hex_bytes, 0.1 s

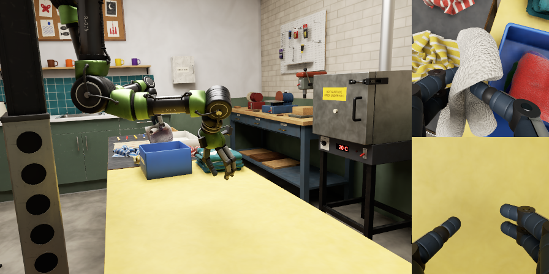R 37 277 932, 23 97 8, 66 -10 -74, 46, tips 0 -32 146, 12 31 147, -12 31 147. L -250 223 1614, 12 96 26, 50 17 -85, 7, tips 0 -4 141, 12 -28 147, -12 -28 146. Base. Camera 1227, -1 17 99, 100 4 0

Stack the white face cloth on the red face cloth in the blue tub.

800800800800800800A128008008008008008008008008007EC8518057FD7EB827FFF800800800800800800800800800800800800
